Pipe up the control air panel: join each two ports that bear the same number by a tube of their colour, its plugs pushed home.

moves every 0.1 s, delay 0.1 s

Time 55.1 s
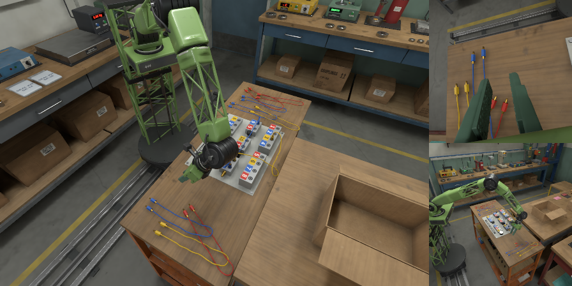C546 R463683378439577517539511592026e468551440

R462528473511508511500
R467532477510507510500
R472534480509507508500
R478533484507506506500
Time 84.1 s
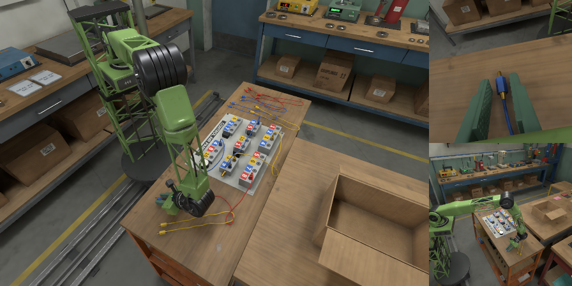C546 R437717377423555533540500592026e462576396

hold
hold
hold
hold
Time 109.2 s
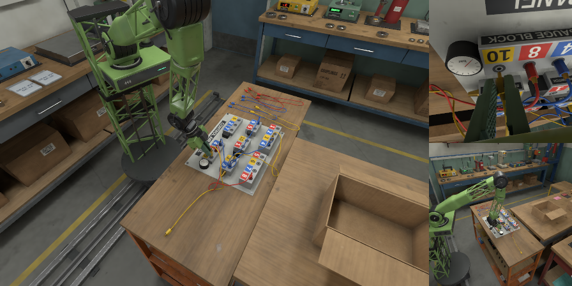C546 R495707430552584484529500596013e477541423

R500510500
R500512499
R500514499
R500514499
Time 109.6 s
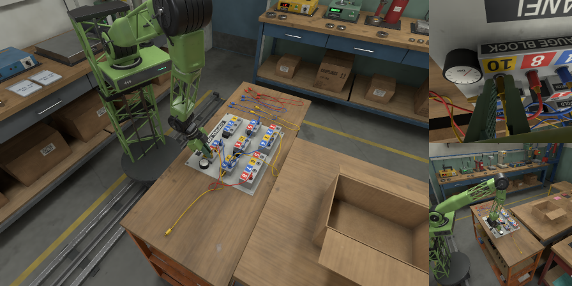C546 R495711430552584484529500596013e478545421

R500513499
R500512499
R500505499
R500499499
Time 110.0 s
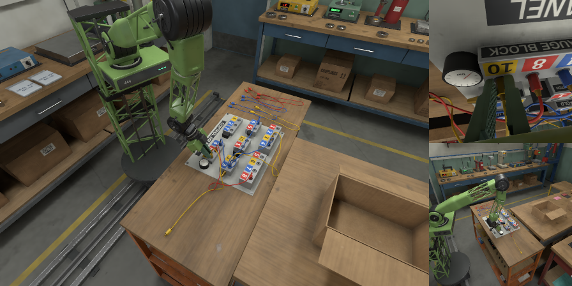C546 R495712430554582484529500596013e478547420

R500498499
hold
hold
R500500500500500500500
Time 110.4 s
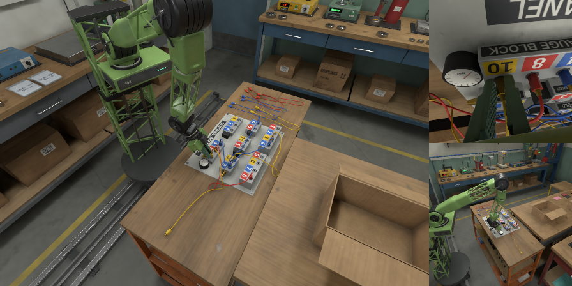C546 R495712430552584485529500596013e478545421

hold
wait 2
R500500500500500500513
hold
hold
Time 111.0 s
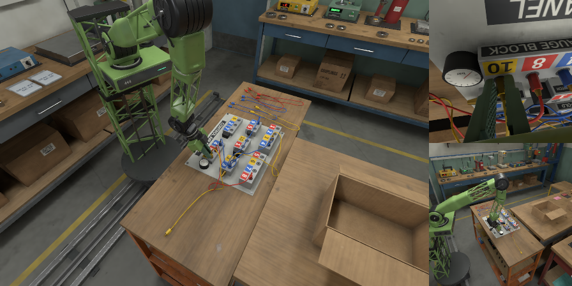C546 R495712430552584485529500596015e478545421

hold
R497496500
R492484501
R487471501501497502500
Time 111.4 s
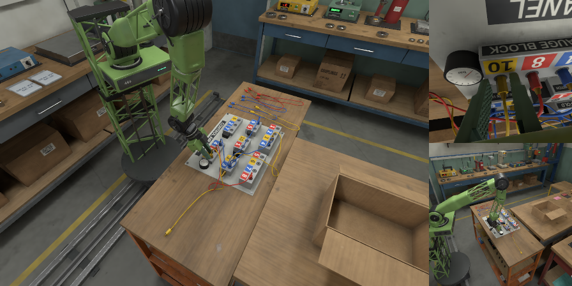C546 R494710430552584485529500596026e477545421

R484461500502491506500
R483456495501486509500
R485454488499483511500
R487457478496482512500
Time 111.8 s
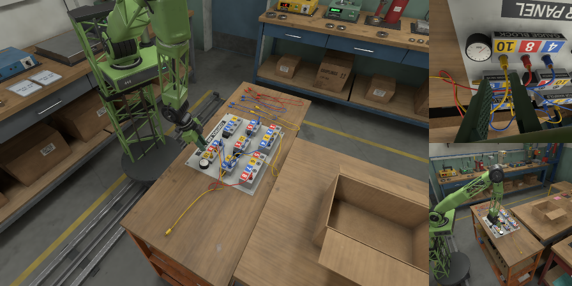C546 R488693429545589493514501599026e466525426

R486467466494482514500
R484478457493484516500
R484487452492486517500
R484492453491487518500
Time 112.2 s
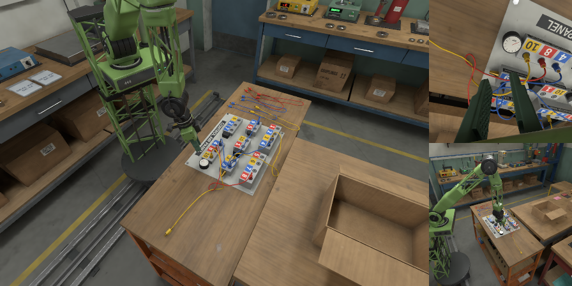C546 R481680413527596493488510599026e453506434

R484495454490487519500
R484498455490488519500
R485499455490489519500
R486501455490490519500
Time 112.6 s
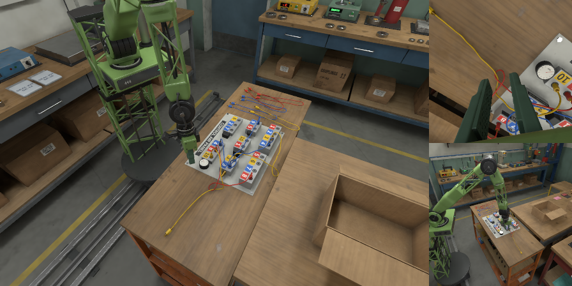C546 R474678394503598482465518592026e452505434

R486505457490490519500
R486509459490490520500
R487513461490490520500
R488518463490490520500
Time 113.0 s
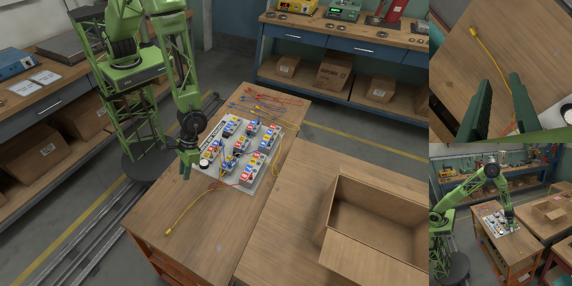C546 R468680375480592466447519582026e457512430

R488522466490490520500
R489524469490490520500
R491527473490490519500
R493530475490489519500
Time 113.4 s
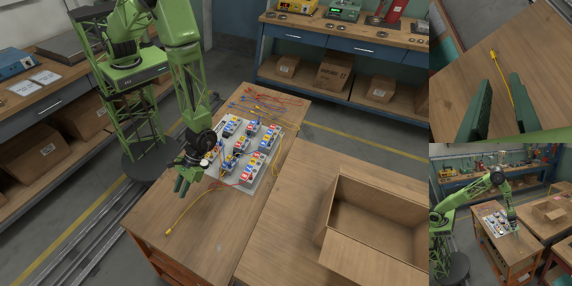C546 R463689360462577449430512571026e465528423

R494532479490488519500
R495533482491489517500
R496533486493492512500
R497529490496495507500
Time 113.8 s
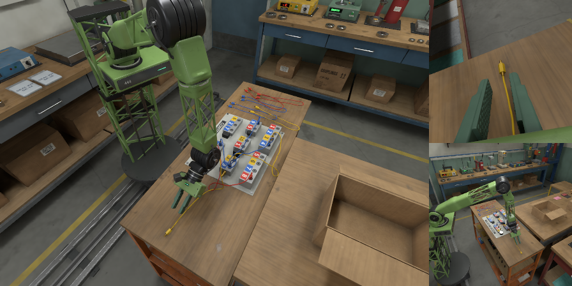C546 R461702351454558433418502558026e474550415

R498517496
hold
hold
hold
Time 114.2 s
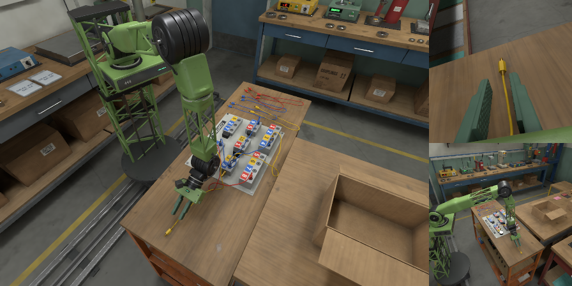C546 R460708349454555430417500555026e476560412

hold
hold
R500501500
hold
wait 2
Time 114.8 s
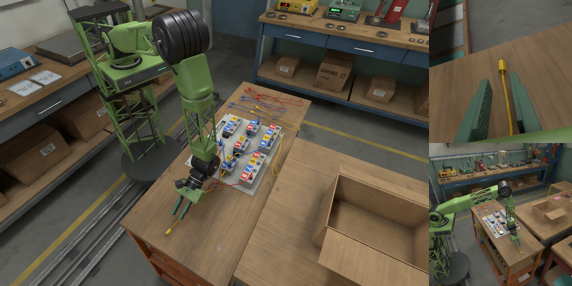C546 R460708349454555430417500555026e476560412

R494501492499501500500
R487502484499502500500
R484505480500503500500
R485508481500504501500
R488513485499503501500
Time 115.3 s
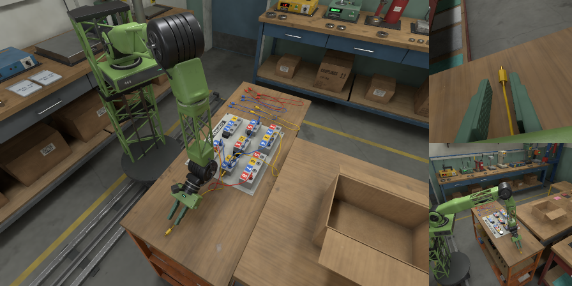C546 R456709344452554431418500558026e472562408

R492515489499502500500
R495513494
R497511497
R499508500
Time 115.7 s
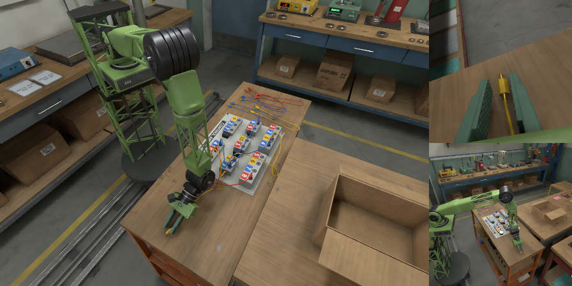C546 R452715338449554433420500561026e470568404

hold
hold
R500500500500500500474
hold
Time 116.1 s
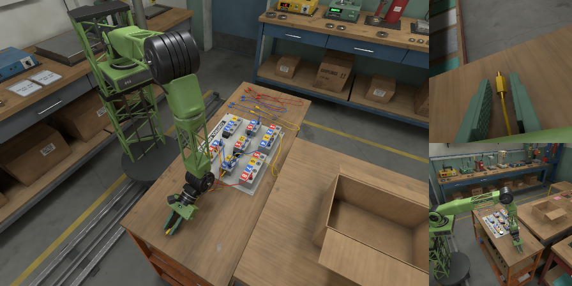C546 R452717338449554433420500560026e470570403

hold
hold
hold
hold
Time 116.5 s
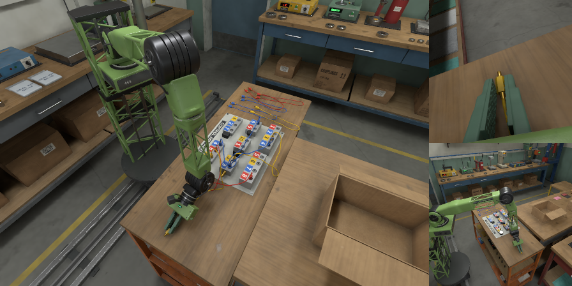C546 R452717338449554433420500560013e470570403

hold
hold
hold
R501483501501501500500
R503467503501502498500
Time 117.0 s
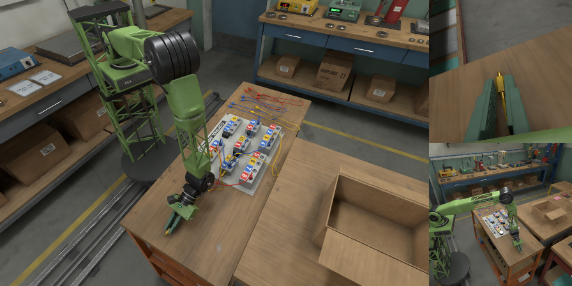C546 R452717338449554433420500560013e470570403

R505457508502506491500
R508458512503511485500
R512458517504512481500
R516461523505511481500
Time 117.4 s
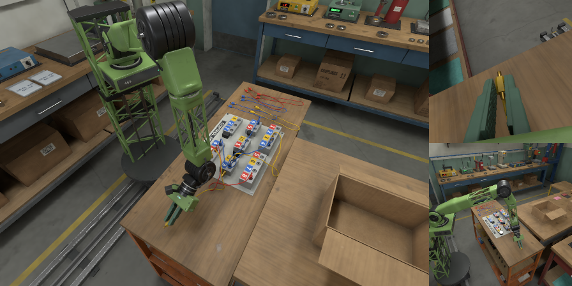C546 R454701341450561439427508567013e466551409

R522470530506510481500
R528480536507510481500
R532487540508509482500
R533492543508508482500
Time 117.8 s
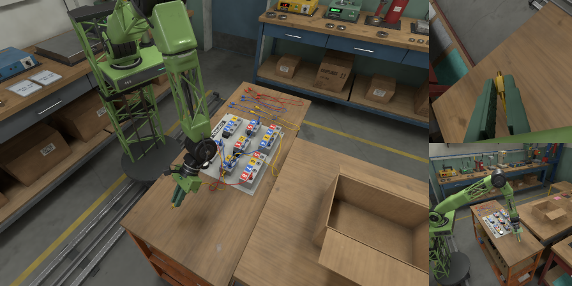C546 R463687354462578451442520579013e463530420

R534495544508508482500
R534496544509509482500
R535497544509509482500
R535499544508509482500
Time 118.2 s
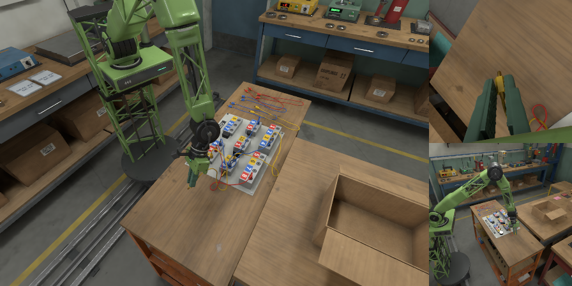C546 R477684373478591465458523588013e464519430

R535500544507509483500
R535500544507509483500
R534501544507509483500
R535501544508509484500
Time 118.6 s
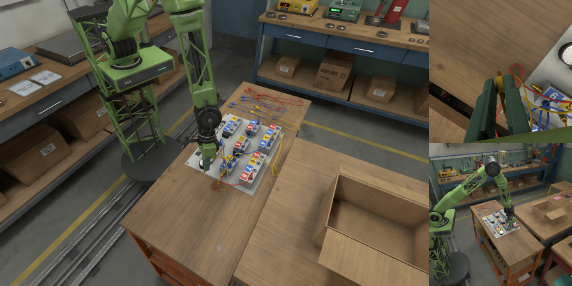C546 R492683392498597477477522595013e467513437

R534502544507509485500
R534502543506508485500
R533503543505509485500
R533504544505509486500
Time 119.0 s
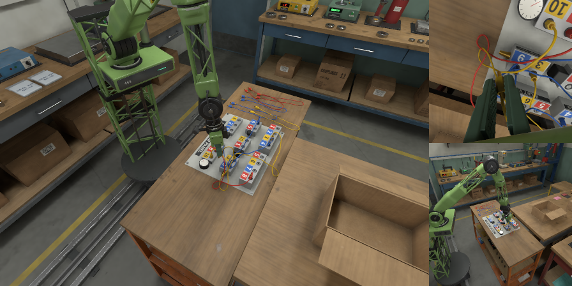C546 R506683410518597486494516599013e471511444

R534505543505508487500
R534506542505508487500
R533508541504508488500
R532509540503508489500
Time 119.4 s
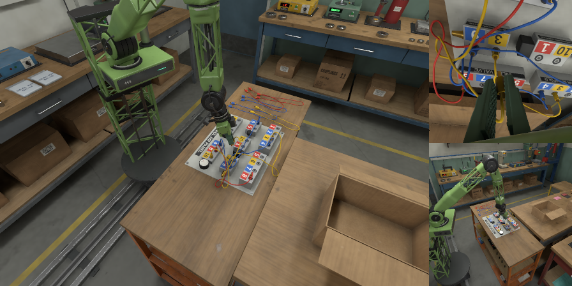C546 R520684429535593489509508599013e480512452

R531512540502508490500
R530516537501508491500
R527523533501508492500
R523528528500507493500
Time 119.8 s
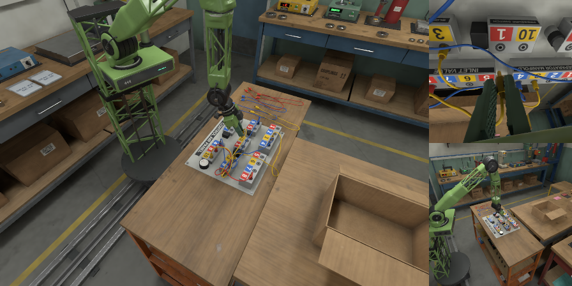C546 R533689446547587487523502597013e494519461

R515529518500504496500
R507526510
R501516503
hold
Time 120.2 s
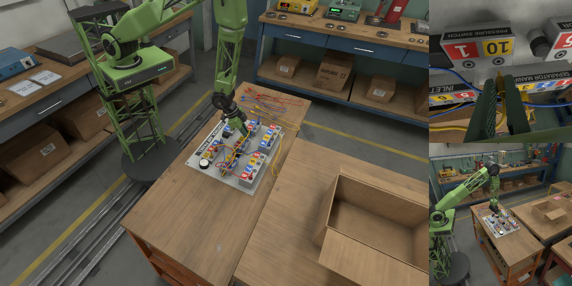C546 R540701455551585484529500596013e507532465

R500500500
hold
hold
R500503500
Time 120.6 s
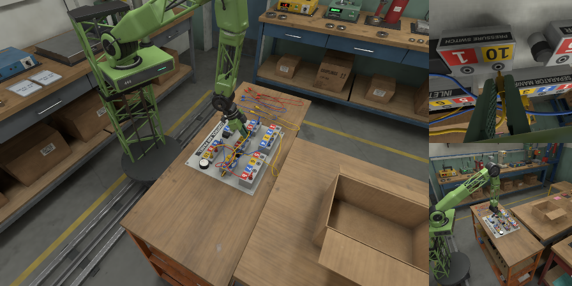C546 R540703455551584484529500596013e508534465

R500505500501500501500
R500508500
R500508500
R500510500
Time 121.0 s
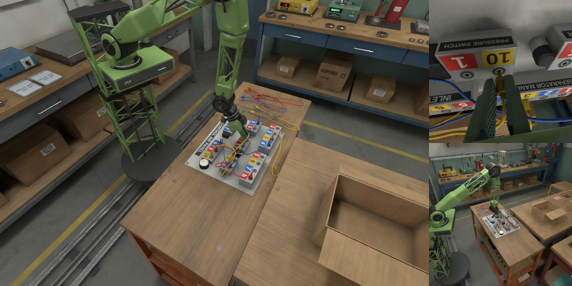C546 R540705455550585485529500596013e508535465

R500512500
R500514500
R500514500
R500513500
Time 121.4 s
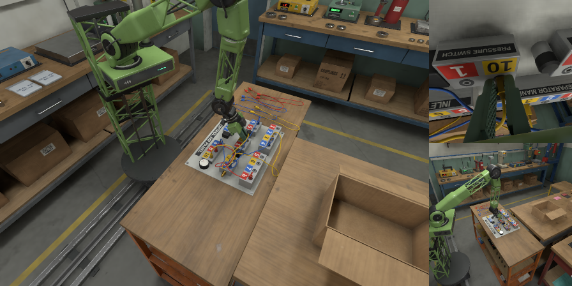C546 R540708455552584484529500596013e510539463

R500512500
R500506500
R500500500
R500498500
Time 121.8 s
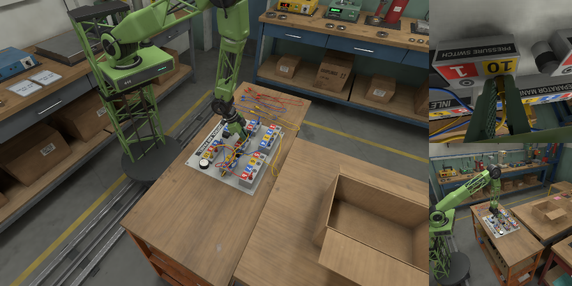C546 R540708455552584485529500596013e510539463

hold
hold
R500500500
hold
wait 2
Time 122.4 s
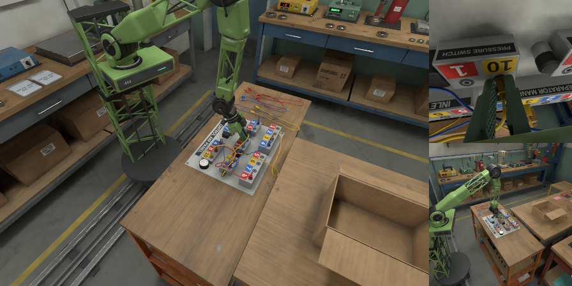C546 R540708455550585485529500596013e510538464

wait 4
R500500500500500500513
hold
hold
hold
R499497501
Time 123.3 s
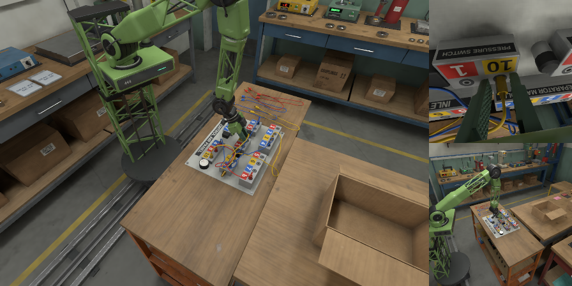C546 R540708455550585485529500596026e510538464

R493486502500500501500
R488477504501502502500
R487476504504508507500
R488481503507514513500
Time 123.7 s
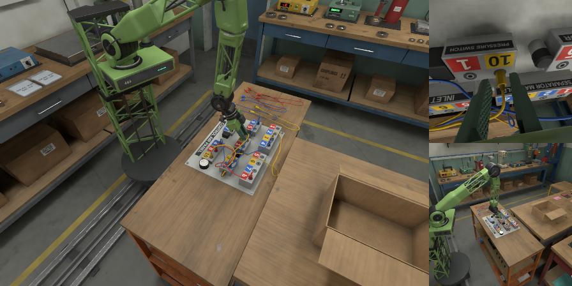C546 R537702456549586485530500595026e507532465

R489482503509517514500
R490481503510518514500
R492481502510519513500
R494481502510519512500
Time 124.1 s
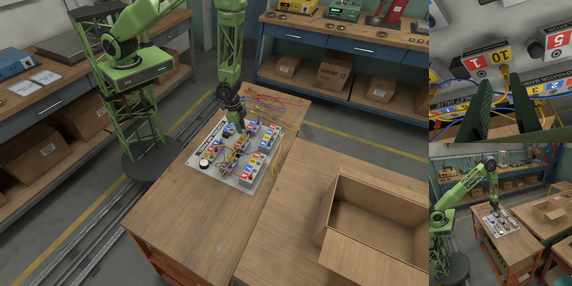C546 R532694457528595487552497585026e502519473

R494481502510518512500
R495481503511518512500
R497481504512519511500
R497481504512519510500
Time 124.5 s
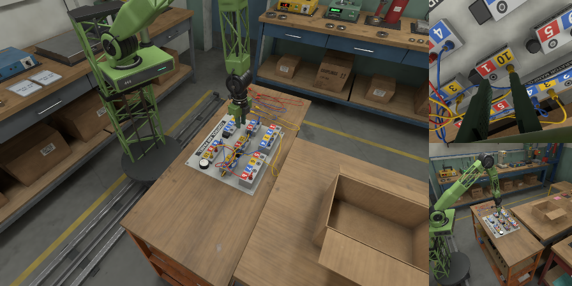C546 R530686458508600496574497567026e497512476

R497482504512518510500
R498484504511516509500
R499490502507509506500
R500497500503503502500
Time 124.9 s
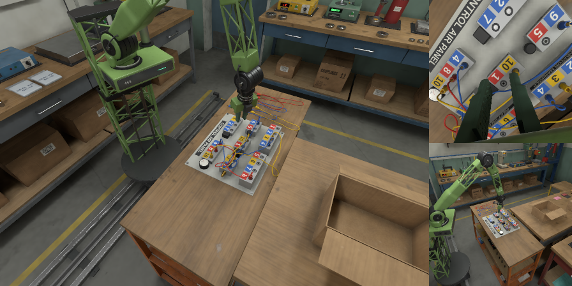C546 R529678460494599513590499544026e493509474

hold
hold
hold
hold
B500499503
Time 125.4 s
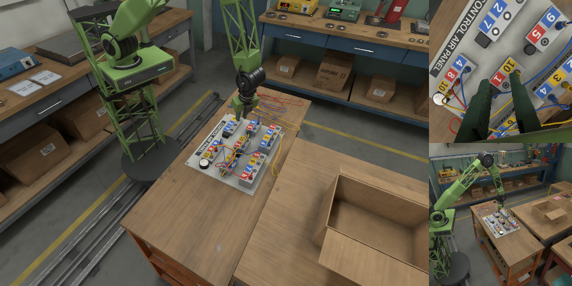C546 R529677460493598516591500541026e493509474

B502495513
B504490526
B505485538
B505480549
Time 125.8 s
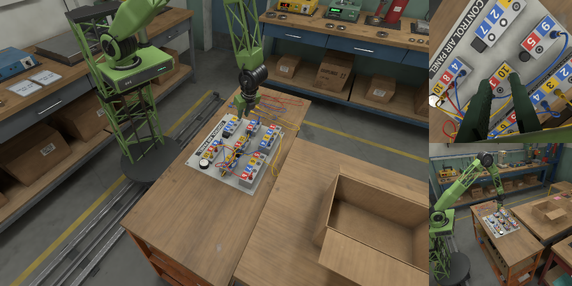C546 R532677466492598516589500546026e495509476

B506476558
B507472566
B505470572
B504468575
